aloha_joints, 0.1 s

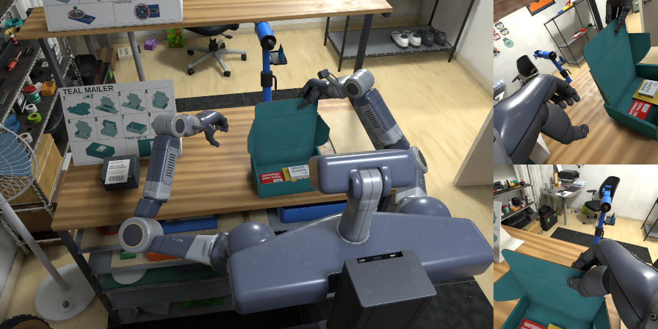R joints 21 86 -40 74 61 -82 49, 628 -51 1145, 9 57 -81, 99 0 11, 0, tips 15 39 125, 21 54 125, 4 53 125, -13 52 122, -28 52 109. L joints 61 89 -54 84 104 -72 -5, 548 234 1114, 14 -34 -93, -81 50 -31, 44, tips 15 -18 124, 21 -76 125, 4 -76 125, -12 -77 122, -27 -79 109. Torso joints 484. Base. Camera -402 283 1926, 70 -10 -71, -16 -99 -2
[1.061, 1.561, -0.948, 1.464, 1.823, -1.261, -0.089, 0.45, 0.015, -0.018, 0.124, 0.021, -0.076, 0.125, 0.004, -0.076, 0.125, -0.012, -0.077, 0.122, -0.027, -0.079, 0.109, 0.372, 1.503, -0.699, 1.295, 1.070, -1.427, 0.864, 0.00, 0.015, 0.039, 0.125, 0.021, 0.054, 0.125, 0.004, 0.053, 0.125, -0.013, 0.052, 0.122, -0.028, 0.052, 0.109, 0.484, 0.000, 0.000, 0.000]

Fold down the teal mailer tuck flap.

[1.061, 1.561, -0.948, 1.465, 1.823, -1.261, -0.089, 0.45, 0.015, -0.017, 0.124, 0.021, -0.076, 0.125, 0.004, -0.077, 0.125, -0.012, -0.077, 0.122, -0.028, -0.079, 0.109, 0.388, 1.480, -0.700, 1.343, 1.050, -1.404, 0.868, 0.00, 0.017, 0.060, 0.115, 0.020, 0.044, 0.120, 0.005, 0.049, 0.123, -0.012, 0.049, 0.121, -0.028, 0.051, 0.109, 0.484, 0.000, 0.000, 0.000]
